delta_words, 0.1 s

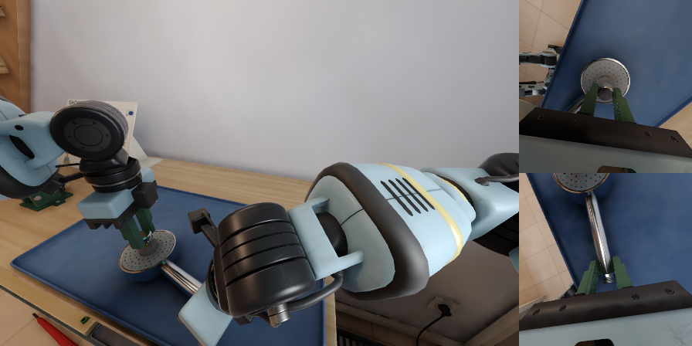R -80 318 151, -40 88 26, 53 -1 85, 27. L -229 269 240, -1 100 0, -3 0 100, 27. Base. Camera 347, 0 48 88, 100 0 0

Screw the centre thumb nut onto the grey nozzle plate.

R right 0 tipaway 0 close 27 L down 1 tipaway 0 close 27 B500500500
